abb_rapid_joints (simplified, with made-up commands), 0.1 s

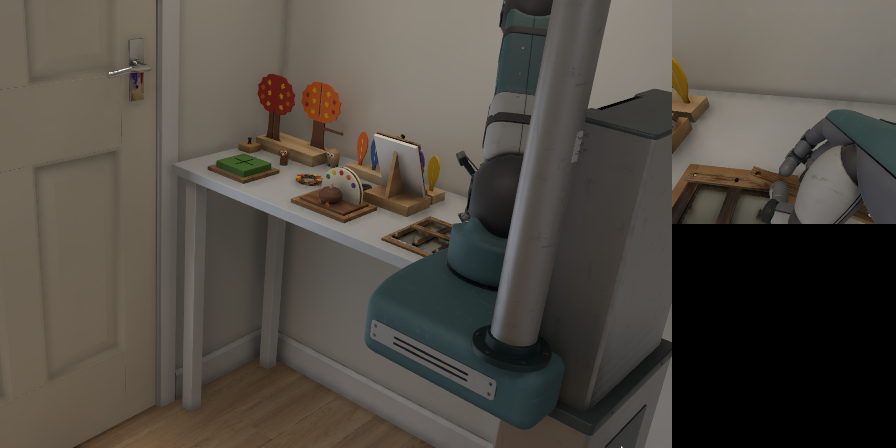R joints 60 48 110 -24 55, 399 -510 51, 60 -5 -79, -19 -98 -8, 2, tips 18 33 106, 18 58 109, 7 44 65. Torso joints 606. Base. Camera -390 907 681, 58 -71 -39, -75 -66 9
MoveAbsJ [59.8,47.7,110.0,-24.5,55.5], v10, fine, tool0;
g_MoveTo 2.4;
Set_thumb [17.9,33.5,106.3];
Set_index [18.2,58.0,108.7];
Set_middle [6.8,43.7,65.1];
Set_torso [606.4];
Set_base [0.0,0.0,0.0];

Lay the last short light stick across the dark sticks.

MoveAbsJ [54.4,47.1,114.9,-32.4,56.4], v400, fine, tool0;
g_MoveTo 0.0;
Set_thumb [17.9,36.5,104.8];
Set_index [19.0,53.4,106.1];
Set_middle [6.8,43.7,65.0];
Set_base [-0.1,0.0,0.0];
